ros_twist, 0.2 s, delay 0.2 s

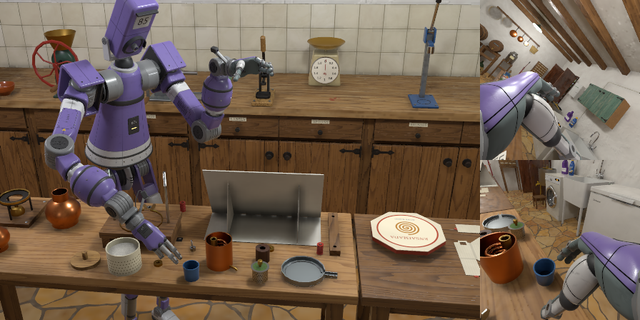R 607 -276 917, 9 49 -87, 99 -17 1, 83, tips 15 -3 124, 24 93 126, 6 97 125, -10 40 66. L 567 150 1405, 77 -63 -9, -62 -72 -31, 96, tips 15 12 123, 21 -106 124, 4 -106 125, -13 -107 122. Base. Camera 1842 -1145 1959, -65 63 -43, 70 71 -2

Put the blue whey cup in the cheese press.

right_twist: {linear: {x: 0.067, y: 0.009, z: -0.045}, angular: {x: 0.00, y: 0.01, z: -0.32}}
right_gripper: {position: 0.060}
right_thumb: {thumb_x: 0.000, thumb_y: 0.078, thumb_z: 0.005}
right_index: {index_x: -0.005, index_y: -0.038, index_z: 0.000}
right_middle: {middle_x: 0.000, middle_y: -0.030, middle_z: 0.000}
right_ring: {ring_x: 0.000, ring_y: 0.000, ring_z: -0.010}
left_twist: {linear: {x: 0.000, y: 0.000, z: 0.000}, angular: {x: 0.00, y: 0.00, z: 0.00}}
left_gripper: {position: 0.096}
left_thumb: {thumb_x: 0.000, thumb_y: 0.000, thumb_z: 0.000}
left_index: {index_x: 0.000, index_y: 0.000, index_z: 0.000}
left_middle: {middle_x: 0.000, middle_y: 0.000, middle_z: 0.000}
left_ring: {ring_x: 0.000, ring_y: 0.000, ring_z: 0.000}
cmd_vel: {linear: {x: 0.000, y: 0.000}, angular: {z: 0.00}}
